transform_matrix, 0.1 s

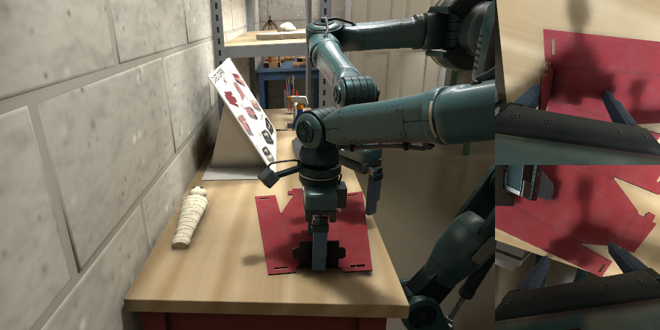R 394 -45 842, 1 -5 -100, 38 -93 5, 110. L 499 67 815, 3 0 -100, -25 -97 -1, 100. Base. Camera 699 631 1192, -14 -92 -35, -98 17 -5
right matrix: 0.926 0.377 0.012 0.394 0.377 -0.925 -0.046 -0.045 -0.006 0.047 -0.999 0.842; gripper: 0.110
left matrix: 0.968 -0.250 0.028 0.499 -0.251 -0.968 -0.001 0.067 0.027 -0.006 -1.000 0.815; gripper: 0.100
base: 0.000 0.000 0.000

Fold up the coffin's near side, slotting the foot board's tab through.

right matrix: 0.931 0.365 0.018 0.384 0.365 -0.929 -0.052 -0.040 -0.002 0.055 -0.999 0.825
left matrix: 0.963 -0.269 0.017 0.494 -0.269 -0.962 0.046 0.070 0.004 -0.049 -0.999 0.800
